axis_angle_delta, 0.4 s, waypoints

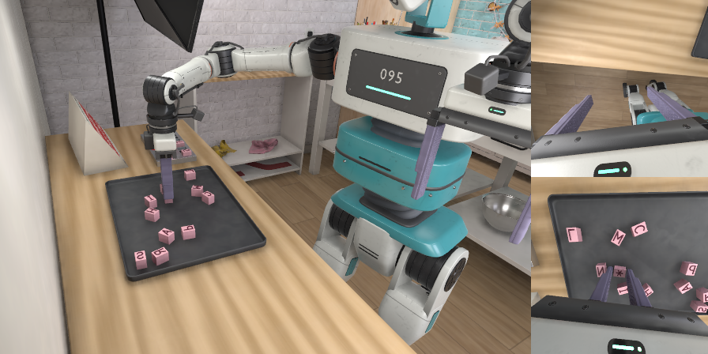R 441 -384 36, 0 0 -100, 41 91 0, 33. L 290 241 255, 0 0 -100, 4 -100 0, 128. Base. Camera 810 375 530, -60 -64 -48, -75 66 6

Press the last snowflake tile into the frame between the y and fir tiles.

right position: 0.0 0.0 -0.8; rotation: -0.11 -0.25 -0.96 0.6; gripper: 0.0
left position: 0.0 0.0 0.0; rotation: -0.04 -0.99 0.12 0.2
base: -0.1 0.0 0.0
